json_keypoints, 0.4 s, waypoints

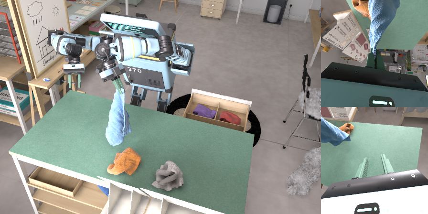R 449 -281 1046, 64 28 -71, 39 -92 -1, 38. L 576 58 1176, 27 54 -79, -90 44 -1, 3. Base. Camera 1647 536 2019, -75 -20 -63, -28 96 4
{"right": {"points": [372.1, -315.0, 1131.3, 438.0, -254.4, 1046.3, 460.9, -307.6, 1045.8]}, "left": {"points": [542.6, -7.5, 1271.6, 565.2, 62.9, 1176.4, 585.9, 52.7, 1176.5]}, "base": [0.0, 0.0, 0.000]}

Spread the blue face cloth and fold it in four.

{"right": {"points": [372.0, -314.9, 1131.3, 438.0, -254.4, 1046.3, 460.8, -307.6, 1045.9]}, "left": {"points": [504.2, -0.8, 1269.6, 540.7, 66.2, 1176.4, 556.8, 54.4, 1176.4]}, "base": [0.1, 0.0, 0.000]}
